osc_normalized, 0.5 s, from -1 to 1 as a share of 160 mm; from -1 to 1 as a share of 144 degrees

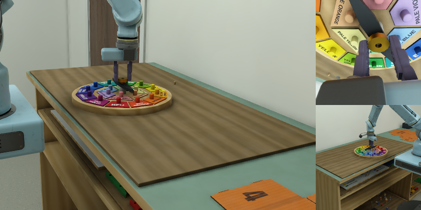R 499 137 843, 1 0 -100, -95 32 -1, 28. Base. Camera 3 -894 1126, 48 82 -31, 87 -50 4

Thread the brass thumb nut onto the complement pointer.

[-0.040, -0.039, -0.001, 0.003, 0.000, -0.255, 1.00, 0.000, 0.000, 0.000]
